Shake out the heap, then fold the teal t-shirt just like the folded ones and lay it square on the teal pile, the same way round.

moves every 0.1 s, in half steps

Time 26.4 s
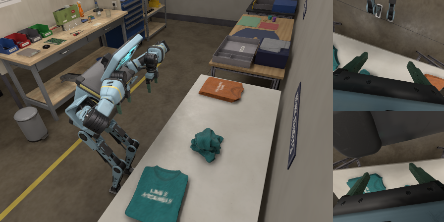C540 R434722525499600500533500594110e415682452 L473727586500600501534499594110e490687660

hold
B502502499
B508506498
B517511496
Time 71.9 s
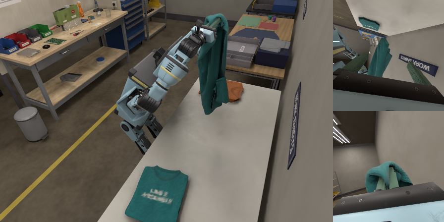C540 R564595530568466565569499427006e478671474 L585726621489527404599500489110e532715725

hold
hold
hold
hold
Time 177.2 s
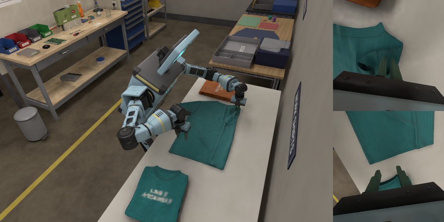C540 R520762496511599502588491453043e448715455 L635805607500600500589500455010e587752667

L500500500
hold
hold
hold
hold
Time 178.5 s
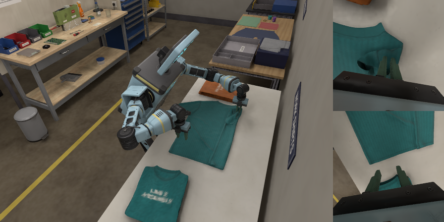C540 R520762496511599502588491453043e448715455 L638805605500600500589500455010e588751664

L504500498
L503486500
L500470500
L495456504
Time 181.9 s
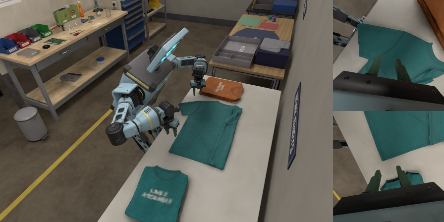C540 R504762504511599502588491453043e429715465 L557773623500600500600500510039e565735699

B461500500
B475500500
hold
hold
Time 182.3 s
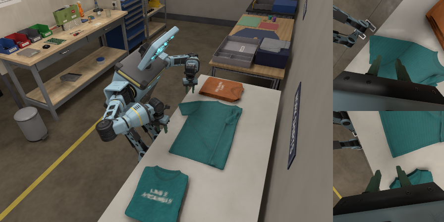C540 R489761512512599502588490453043e418715470 L542772630501600500600499510039e554735704

B500500500
R506508499 L500506497
R502514501499498502500 L491510499
R513530499499498504500 L491524491500498500500
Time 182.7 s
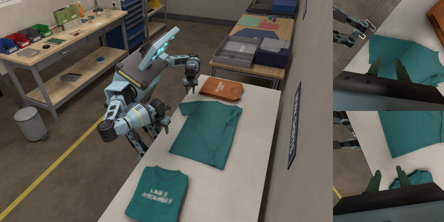C540 R491763511511599502588491453043e420716470 L542774629500600500600500510039e554736704

R526546494500496507500 L493538485500496500500
R529558493499496509500 L489544485500496500500
R526564494497496508497 L480546486500496500500
R525566493497494508500 L475548490500494500500
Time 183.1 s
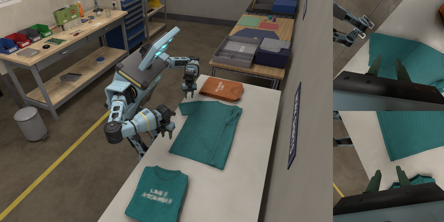C540 R497776510504600501590496456040e428719470 L540783626500600500599500512039e554741701

R526568491499494509500 L474550492
R526568491e537514504 L473548493499498502500
R523566492499500502500e529514503 L471546497
R517560493 L468540500
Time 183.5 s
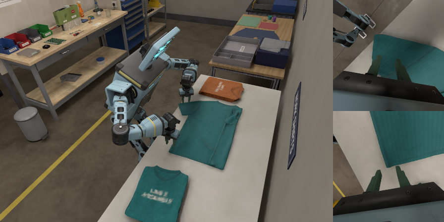C540 R501789508500600500591500458040e436723470 L534793625500600500599500515039e553748699

R515554493500500500500 L469534503
R512538494 L476524503
R505522496 L486516502
R501510498
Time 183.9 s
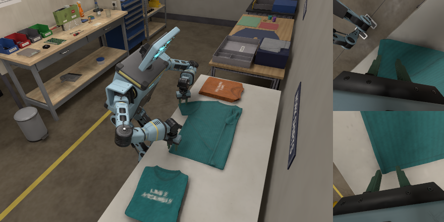C540 R504799507499600500591501458040e438727471 L528800625500600500599501515039e552752699

L499502502
hold
hold
R500506500 L499506502
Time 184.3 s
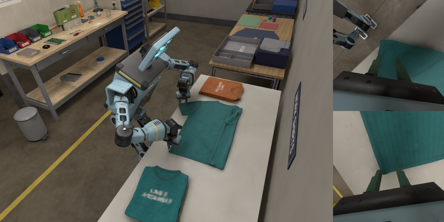C540 R504800507500600500591500458040e438727471 L528800626500600500599501515039e552752699

R498512499 L498512503503500500500
R497514498 L498514503
R497514498 L499514502
R497514498 L499514502
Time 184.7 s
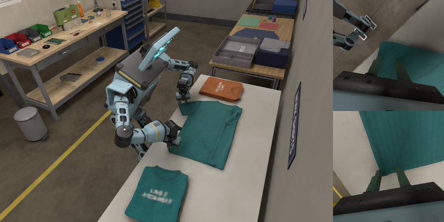C540 R504803506500600500591500458040e438728471 L528803626500600501599500515039e551753699

R497514500 L498514503
R498508499 L499508502500498500500
hold
R500500500 L500500500
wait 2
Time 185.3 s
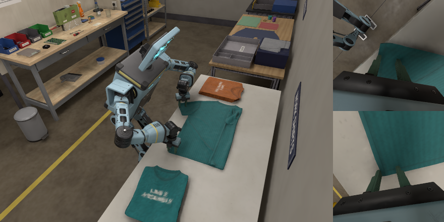C540 R503805506500600500591500458040e438729471 L527805627500600501599500515039e550754700

R500502500 L500502500
R500504500 L500504500
R500506500 L500506500
L500506500
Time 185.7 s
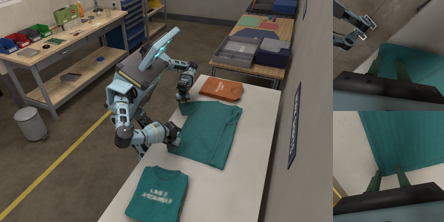C540 R503806506500600500591500458040e438729471 L527805627500600501599500515039e550754700

R500504500 L500506500
hold
R500504500
hold
R500506500
hold
L500504500
R500504500500500500490 L500504500500500500492
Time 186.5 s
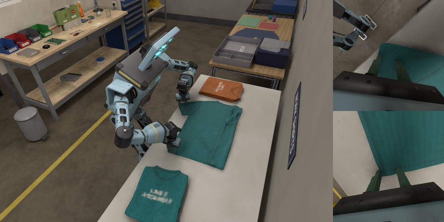C540 R503806506500600500591500458040e438730471 L527805627500600501599500515039e550754700

R500504500500500500490
hold
hold
R500506500502500501493 L502504501501500498491
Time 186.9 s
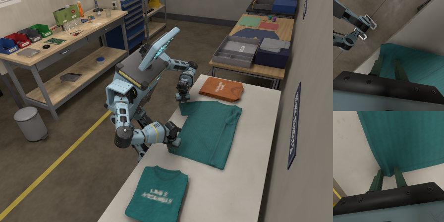C540 R503806506500600500591500458030e438730471 L527805626500600500599500515031e550754700

hold
hold
L500506500
R497506500500500500491 L500506500500500500492
hold
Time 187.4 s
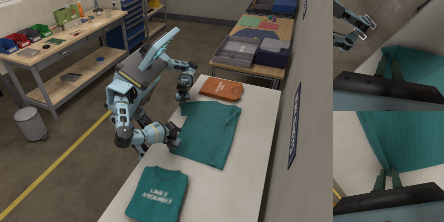C540 R503806506500600500591500458017e438730471 L527805626500600501599500515016e550755700

L502504501
hold
R498506499502500501493 L502504501500500500493
R498506499502500501493 L502504501500500500493
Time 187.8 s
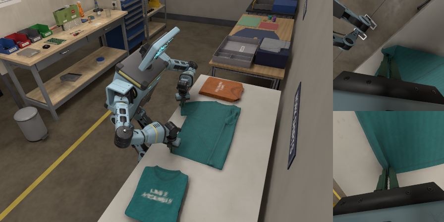C540 R504806506501600500591499459006e438730471 L527805627500600500599500515006e550754700

R497506500500500503495 L500506500501500498495
hold
L500504500
R497506500500500500500
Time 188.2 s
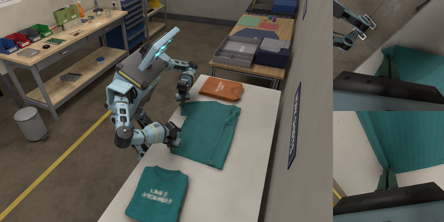C540 R504806506500600500591500459004e438730471 L527805627501600501599499515003e550755700

hold
hold
R497502500 L503498500500502503500
R497498500 L506490499
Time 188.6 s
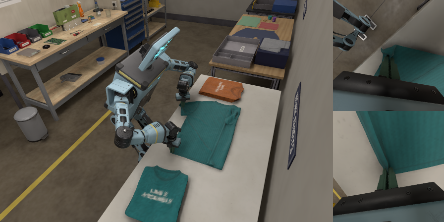C540 R503806506500600500591500459004e438730471 L528805626499600501599500514003e550754700

R498492499 L509476497502504504500
R500484500 L513464495501508506500
R500480500 L518454491501510508500
R501480498500500503500 L523450492503512509500
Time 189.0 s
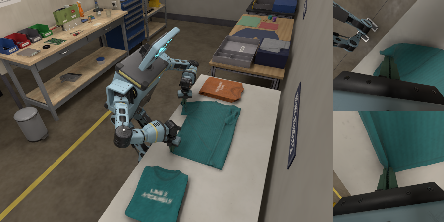C540 R503802506500600500591500459004e437729471 L531796625495600502600505509003e552751699

R501482498 L527448489503514507500
R503484500502500504500 L528450488503516507500
R503486500504500505500 L529452486503518507500
R503490500503500507500 L530454485500520507500e514470483
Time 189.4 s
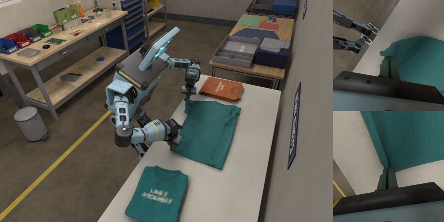C540 R504799506496600502591504458004e438727471 L538785622490599505599510496003e556745695

R504492501501500506500 L529458486500518507500e514462488
R506494499502500504500 L527466489501514506500e512464489
R504498498 L518476491500510503500e510474490
R501500498502500501500 L511486495500506503500
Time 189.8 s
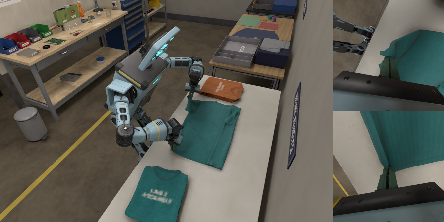C540 R505798506494600503591507459004e440727471 L543779620487599506598513487003e559738693

L504494498500504500500
R500500500
L500500500500500500500
hold
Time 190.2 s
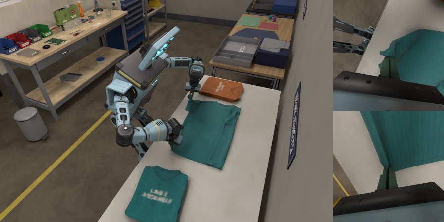C540 R505798506494600504591507459004e440727471 L543778620487599506598514486003e559737692

hold
B501500500
B510500500
B524500500
B539500500
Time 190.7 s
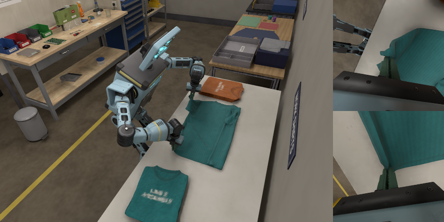C540 R508797504494600503591507459004e444727469 L546778618488599506598513486003e563737690

B548500500
B547500500
B539500500
B524500500
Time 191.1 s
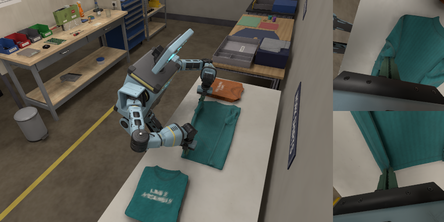C540 R527798495493600504591508459004e462727460 L566779609487599507598514486003e581737681

hold
hold
hold
hold
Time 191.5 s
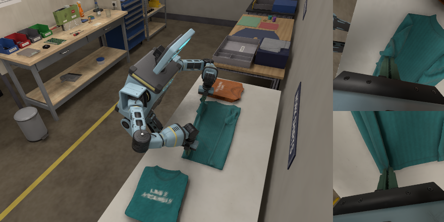C540 R528797494494600503591507459004e464727459 L566778609487599506598513486003e582737681

hold
hold
hold
hold
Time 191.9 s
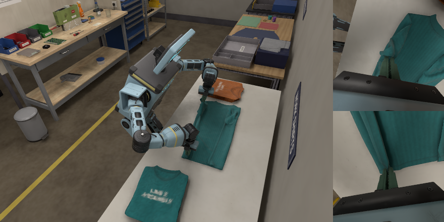C540 R528798494493600504591507459004e464727459 L567778608487599506598514486003e582737681

hold
hold
hold
hold
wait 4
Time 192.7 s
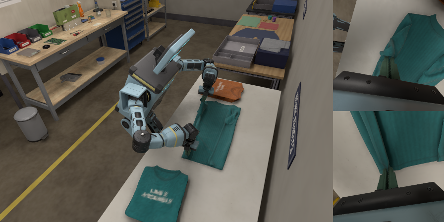C540 R528798494493600504591507459004e464727459 L567778608487599506598514486003e582737681

R500500500502500501500 L506500499499504502500
R500500500502500504500 L511500495499508504500
R500500500503500507500 L521502490500514507500e504490491
R502500501505500511500 L532502486500520507500e508480489
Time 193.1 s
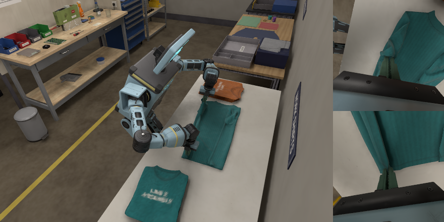C540 R528798494491600505591510459004e465727460 L568778608485599507597516482003e583737680

R502502501506500512500 L540502481499526509500e508486481
R502502501507500515500 L543506481498530510500e507498476
R500502500507500515500 L543508481496530512500e507504473
R500502500507500515500 L543510481496530512500e508492474
